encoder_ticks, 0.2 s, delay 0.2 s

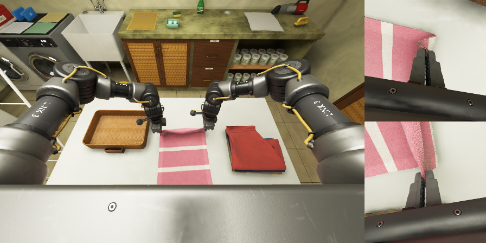R joints 80 13 -120 84 -57 -7 -111, 512 -138 95, -1 0 -100, 100 4 -1, 5. L joints 79 14 -118 87 -59 -10 76, 496 130 95, -1 -1 -100, 100 4 -1, 4. Torso joints 909. Base. Head 0 58. Camera 130 0 790, 52 0 -85, 0 -100 0
2956,2197,685,3000,1398,1973,787,5,2943,2203,708,3037,1380,1940,2911,4,909,0,0,2048,2047,2707

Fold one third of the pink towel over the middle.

2951,2189,682,2967,1402,1991,767,0,2939,2196,706,3005,1385,1956,2891,2,909,-57,0,2049,2048,2708
